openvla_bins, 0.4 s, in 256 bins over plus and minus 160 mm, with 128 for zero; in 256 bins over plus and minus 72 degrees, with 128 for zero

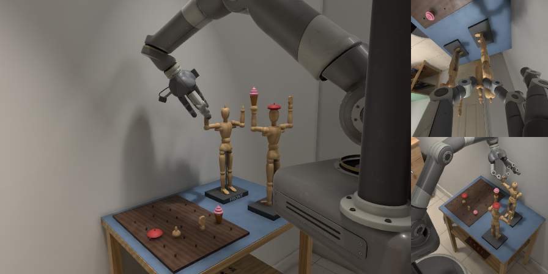R -2 -89 1024, 58 73 36, -25 -26 93, 9, tips 0 -17 176, 30 96 176, 0 15 178, -30 94 177. Camera 454, -3 -98 -19

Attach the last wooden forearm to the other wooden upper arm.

128 128 128 128 128 128 33 128 121 129 128 133 125 128 136 129 128 134 125
